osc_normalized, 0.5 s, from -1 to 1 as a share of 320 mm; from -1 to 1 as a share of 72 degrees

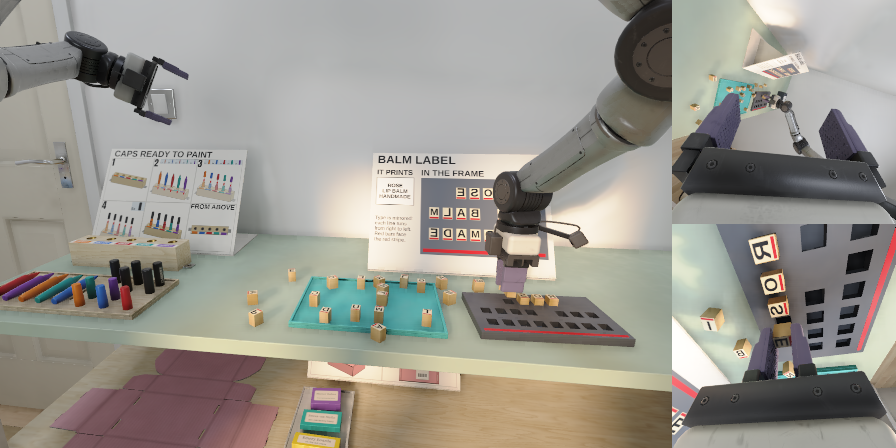R 297 -376 854, 0 0 -100, -96 -30 0, 19. L 224 327 1194, 62 -66 -42, 27 -32 91, 94. Base. Camera -434 -331 1151, 89 38 -27, 39 -92 0

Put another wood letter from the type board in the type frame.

[0.000, -0.001, -0.063, 0.000, 0.000, 0.000, 0.79, 0.000, 0.000, 0.000, 0.000, 0.000, 0.000, -1.00, 0.000, 0.000, 0.000]
